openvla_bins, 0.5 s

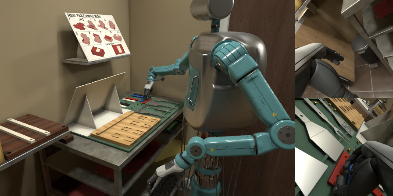R 7 1 1669, -4 97 26, -45 21 -87, 8, tips 18 30 107, 18 64 108, 6 43 74. L 70 356 839, 0 95 32, 100 0 1, 96, tips 15 12 123, 21 -106 124, 4 -106 125. Base. Camera 1432, 0 -95 -32

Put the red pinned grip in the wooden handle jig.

129 137 131 128 128 126 22 128 128 128 128 128 128 128 128 128 128 128 128 128 128 128 255 128 128 128 128 128 128 128 128 128 128 128 128
